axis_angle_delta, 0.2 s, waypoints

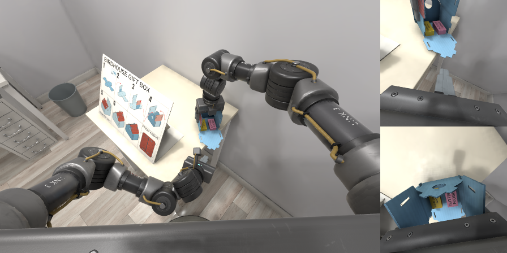R 601 -104 55, 0 0 -100, 16 -99 0, 90. L 411 -76 25, 68 -36 -63, -47 -88 0, 0. Base. Camera 122 -3 692, 56 -2 -83, -4 -100 0

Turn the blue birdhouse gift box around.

right position: -0.1 0.0 -0.8; rotation: -0.08 0.05 -1.00 1.2; gripper: 8.9
left position: 0.0 0.0 0.0; gripper: 0.0
base: 0.0 0.0 0.0
